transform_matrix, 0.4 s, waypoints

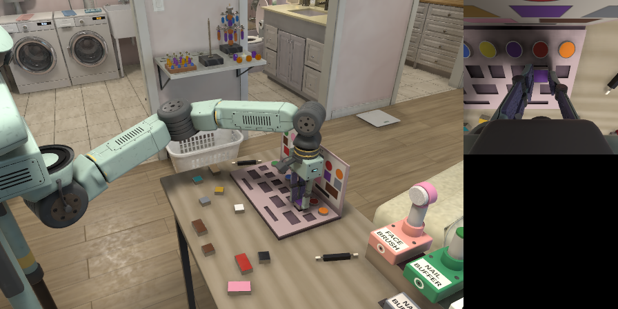R 783 -256 889, 0 0 -100, -23 -97 0, 27. Base. Camera 202 -755 1492, 49 70 -52, 81 -59 -3
matrix: 0.974 -0.226 -0.004 0.783 -0.226 -0.974 0.000 -0.256 -0.004 0.001 -1.000 0.889; gripper: 0.027
base: 0.000 0.000 0.000

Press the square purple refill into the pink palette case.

matrix: 0.974 -0.226 -0.005 0.782 -0.226 -0.974 0.000 -0.255 -0.005 0.001 -1.000 0.878; gripper: 0.014
